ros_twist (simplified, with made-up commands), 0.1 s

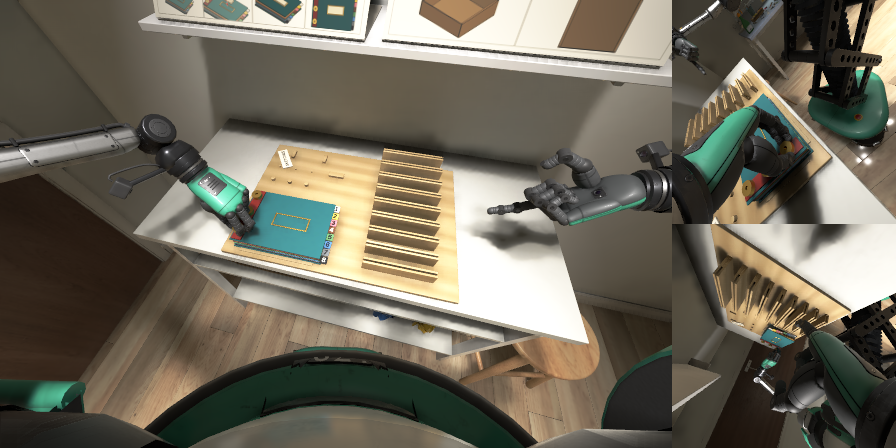R 402 -306 238, 32 91 27, -7 31 -95, 56, tips 17 21 106, 26 143 97, 6 40 64, -10 38 59, -21 38 54. L 394 235 70, -1 0 -100, 43 90 0, 16, tips 15 -32 124, 23 -61 125, 6 -64 125, -10 -43 56, -22 -42 51. Base. Head 1 52. Camera 103 1 525, 55 1 -83, 2 -100 0

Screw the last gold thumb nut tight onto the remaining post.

right_twist: {linear: {x: 0.000, y: 0.000, z: 0.000}, angular: {x: 0.00, y: 0.00, z: 0.00}}
right_gripper: {position: 0.056}
right_thumb: {thumb_x: 0.000, thumb_y: 0.000, thumb_z: 0.000}
right_index: {index_x: 0.000, index_y: 0.000, index_z: 0.000}
right_middle: {middle_x: 0.000, middle_y: 0.000, middle_z: 0.000}
right_ring: {ring_x: 0.000, ring_y: 0.000, ring_z: 0.000}
right_little: {little_x: 0.000, little_y: 0.000, little_z: 0.000}
left_twist: {linear: {x: 0.002, y: 0.004, z: -0.001}, angular: {x: 0.01, y: 0.05, z: -1.92}}
left_gripper: {position: 0.001}
left_thumb: {thumb_x: 0.000, thumb_y: 0.000, thumb_z: 0.000}
left_index: {index_x: 0.000, index_y: 0.000, index_z: 0.000}
left_middle: {middle_x: 0.000, middle_y: 0.000, middle_z: 0.000}
left_ring: {ring_x: 0.000, ring_y: 0.000, ring_z: 0.000}
left_little: {little_x: 0.000, little_y: 0.000, little_z: 0.000}
cmd_vel: {linear: {x: 0.000, y: 0.000}, angular: {z: 0.00}}
head: {pan: 0.00, tilt: 0.00}
